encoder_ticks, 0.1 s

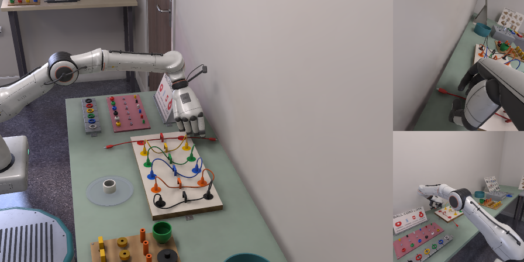R joints -2 53 46 -66 89 85, 859 -108 34, 27 -2 -96, -8 -100 0, 11, tips 24 43 155, 25 90 156, 9 62 105, -14 58 94, -30 56 85. Torso joints 333. Base. Camera 387 -1562 1002, 25 81 -53, 96 -27 4
2020,2650,2570,1293,3061,3015,11,24,43,155,25,90,156,9,62,105,-14,58,94,-30,56,85,333,0,0,2048

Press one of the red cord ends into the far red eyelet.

2027,2694,2508,1300,3052,2991,11,24,43,154,24,90,156,8,62,105,-14,58,93,-30,56,85,333,0,0,2048
